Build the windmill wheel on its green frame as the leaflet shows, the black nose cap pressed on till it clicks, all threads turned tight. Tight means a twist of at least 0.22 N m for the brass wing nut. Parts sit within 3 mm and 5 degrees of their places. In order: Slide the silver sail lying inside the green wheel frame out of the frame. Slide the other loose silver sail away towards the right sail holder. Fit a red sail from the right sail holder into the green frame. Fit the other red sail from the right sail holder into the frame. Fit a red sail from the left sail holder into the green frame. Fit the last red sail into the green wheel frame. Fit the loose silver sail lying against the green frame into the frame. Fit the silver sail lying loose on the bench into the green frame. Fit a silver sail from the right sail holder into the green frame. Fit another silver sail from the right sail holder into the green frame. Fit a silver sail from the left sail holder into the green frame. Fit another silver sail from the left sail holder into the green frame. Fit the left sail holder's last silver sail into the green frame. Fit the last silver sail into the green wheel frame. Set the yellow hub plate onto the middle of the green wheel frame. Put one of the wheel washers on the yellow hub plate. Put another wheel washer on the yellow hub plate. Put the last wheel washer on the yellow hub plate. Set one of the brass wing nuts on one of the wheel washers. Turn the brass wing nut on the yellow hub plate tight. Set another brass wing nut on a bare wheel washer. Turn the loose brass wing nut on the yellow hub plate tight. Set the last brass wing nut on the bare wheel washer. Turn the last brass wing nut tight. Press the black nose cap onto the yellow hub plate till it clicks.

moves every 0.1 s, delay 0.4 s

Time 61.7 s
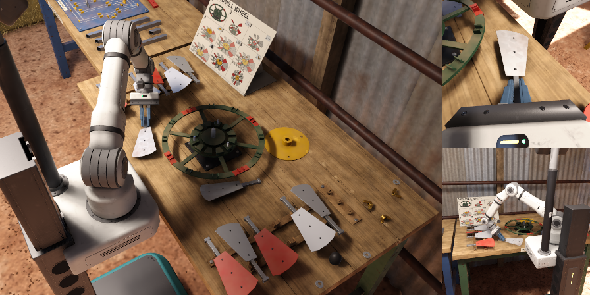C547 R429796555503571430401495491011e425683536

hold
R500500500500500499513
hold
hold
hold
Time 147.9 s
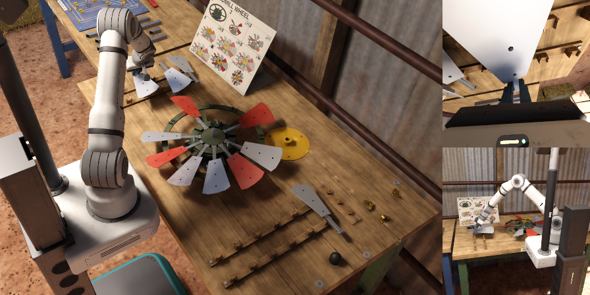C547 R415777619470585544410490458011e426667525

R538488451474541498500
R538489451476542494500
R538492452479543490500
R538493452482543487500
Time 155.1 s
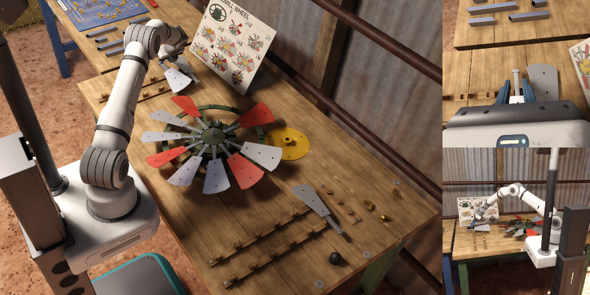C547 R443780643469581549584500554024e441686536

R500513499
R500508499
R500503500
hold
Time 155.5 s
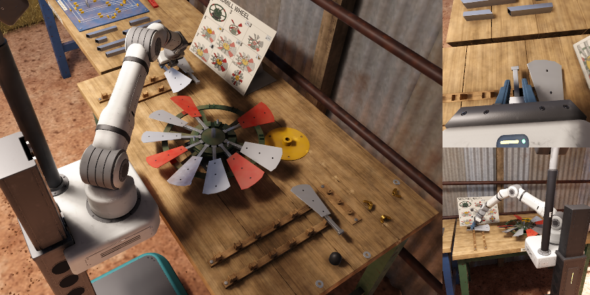C547 R443786644469581549584499554024e441689537

hold
hold
R500500499500500500476
hold
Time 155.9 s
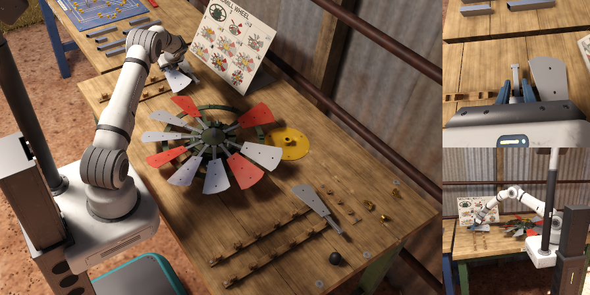C547 R443789644469581549584499554024e441692538

hold
R500499500
hold
hold
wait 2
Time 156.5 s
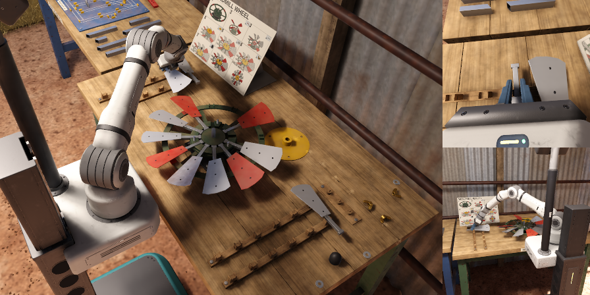C547 R443789643469581549584499554012e441692538

hold
R500494500
R500489499
R503480494500496500500
R508475486500491500500
R518473474499483500500
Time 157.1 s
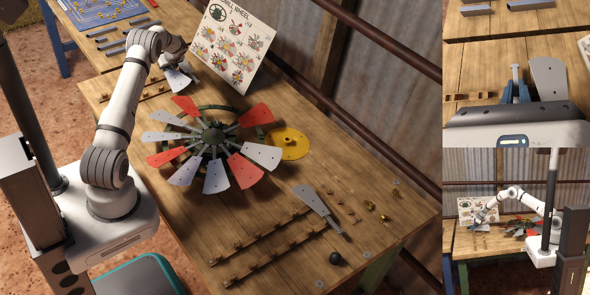C547 R443789643469581549584499554011e441692538

R525475462499476500500
R532480451499468500500
R537484443500463500500
R541487438500460500500
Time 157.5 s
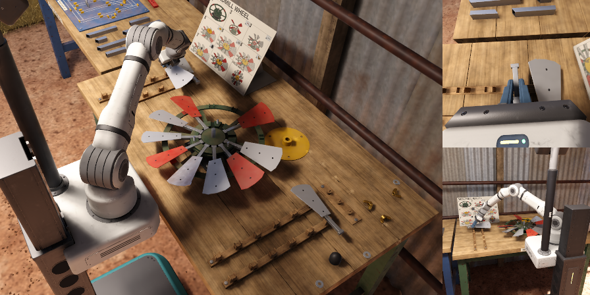C547 R445781640466581547580499560011e442687536

R542489437499460501500
R542489437499459500500
R543490437499459500500
R544490436499459500500
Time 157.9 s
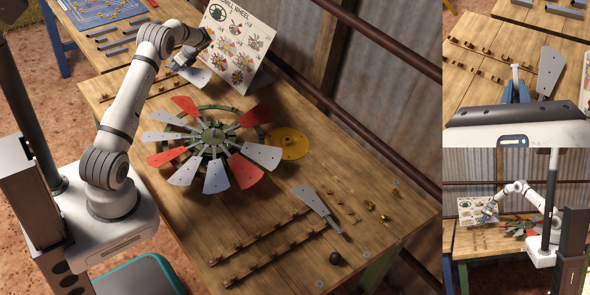C547 R457774620449581529547498588011e452681530

R545491436499460500500
R546492437499459499500
R546492437499459499500
R546493438499459499500
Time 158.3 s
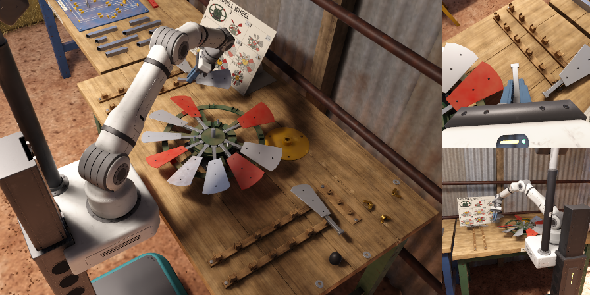C547 R474770595442581498493498600011e463682525

R546496441499461500500
R540504450499467500500
R532514461499474499500
R520522475499482499500
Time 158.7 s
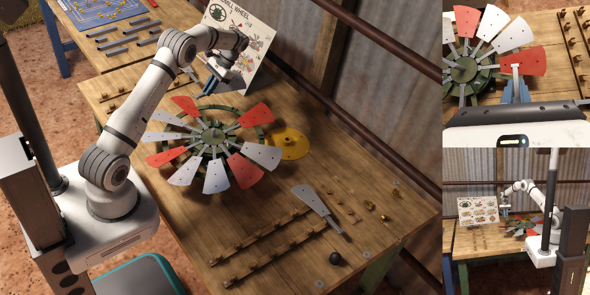C547 R491767570452582468442498582011e469681520

R511526486500490499500
R505523494
R502517499
R500508500500499500500
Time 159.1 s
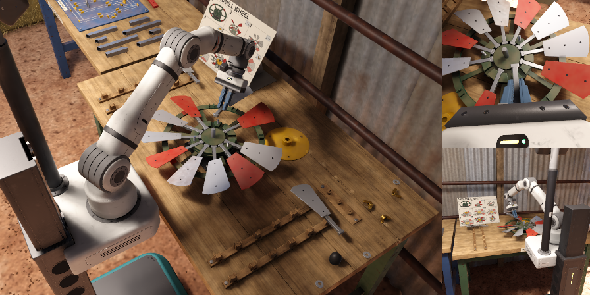C547 R505770551469582451414499551011e472678516

hold
R500500500
hold
hold
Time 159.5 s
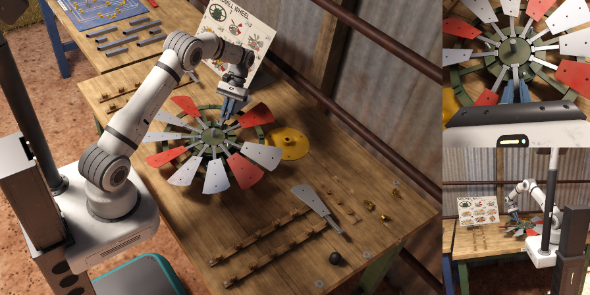C547 R507778549472582450412499547011e474680517

R500500500501500499500
R500500500502500499500
R500502500
R500503500
R500506500
R500506500
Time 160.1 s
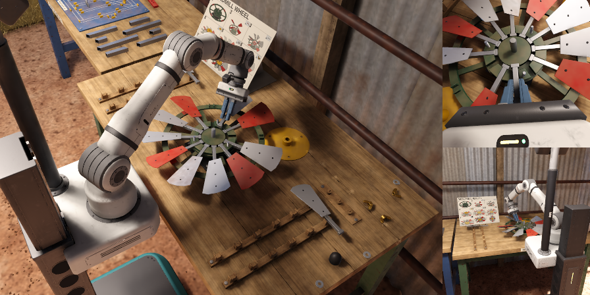C547 R507778549473582449411499546011e474681517

R499507500
R500507500
hold
hold
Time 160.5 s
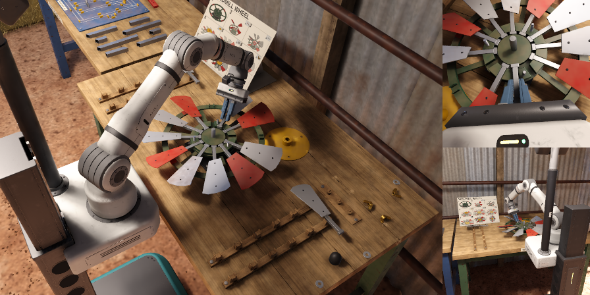C547 R507780549473583450411499546011e474681517

hold
R500501500500500500513
hold
hold
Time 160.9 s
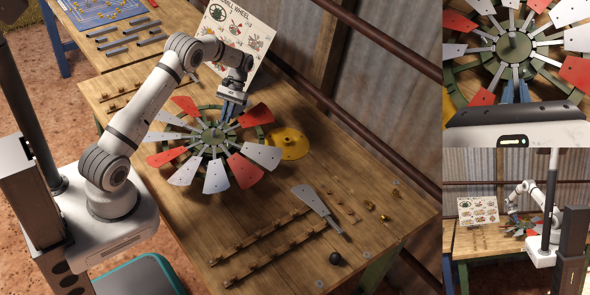C547 R507782549473582450411499546011e474683518

hold
hold
hold
R499496499
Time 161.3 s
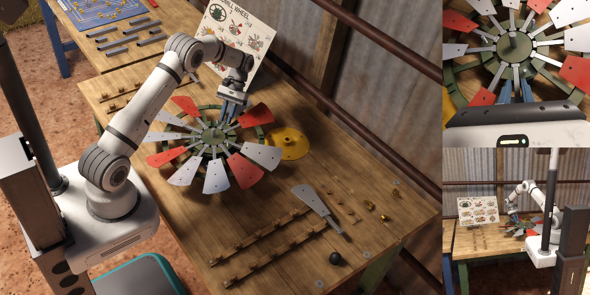C547 R508782549473582450411499546024e474683518

R499490500
R498483505502498499500
R495479513505495498500
R490479525509491497500
R485481537512486496500
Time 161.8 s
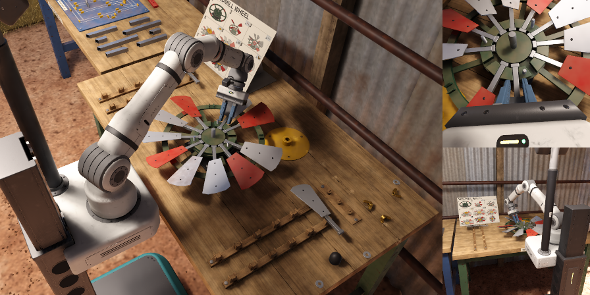C547 R507782549473582450411499546024e474683518

R480488551517481495500
R476494561520477495500
R473498566522476497500
R472499567523475498500
